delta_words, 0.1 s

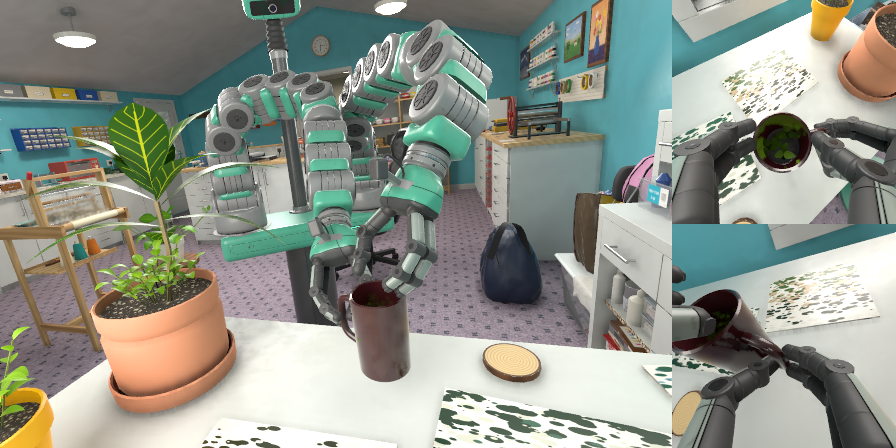R -20 269 470, 1 66 -75, -95 25 21, 3, tips 0 -13 145, 12 5 146, -12 9 146. L 33 188 423, -51 80 -32, -53 0 85, 60, tips 0 39 146, 12 -38 146, -12 -38 147. Camera 380, -3 26 96, 99 11 0

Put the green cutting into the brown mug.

R right 1 up 1 tipaway 0 close 3t500525486i500483491m500475486 L right 11 up 26 away 11 open 20t500510500i500490500m500491500
